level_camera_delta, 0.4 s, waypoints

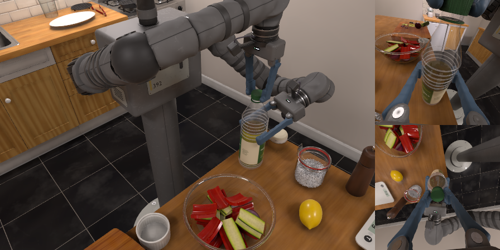R 172 449 684, 0 100 0, -62 0 78, 34. L 167 587 683, -86 34 -38, -41 -1 91, 75. Camera 728, -4 63 78, 100 6 0

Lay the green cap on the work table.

R500499500500390500495 L500500500499500499498
